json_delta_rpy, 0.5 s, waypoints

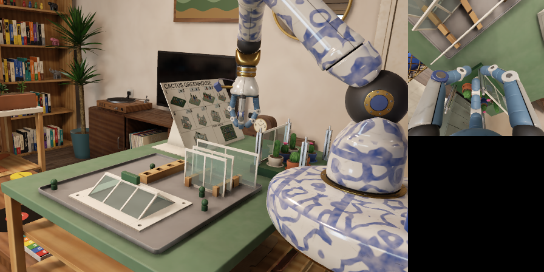R 468 -218 179, 1 -1 -100, 39 -92 1, 21, tips 0 -19 147, 16 9 147, -16 9 147. Base. Camera -59 727 410, 56 -79 -25, -80 -59 6

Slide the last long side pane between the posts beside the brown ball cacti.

{"arm": {"position": {"x": 8.7, "y": 56.7, "z": -25.3}, "rotation": {"roll": 0.6, "pitch": 0.1, "yaw": -19.8}, "thumb": {"thumb_x": 0.0, "thumb_y": 0.6, "thumb_z": -0.7}, "index": {"index_x": 0.0, "index_y": -0.1, "index_z": -0.1}, "middle": {"middle_x": 0.2, "middle_y": 0.1, "middle_z": -0.1}}, "base": {"forward": 0.1, "left": 0.1, "turn_left": 0.0}}
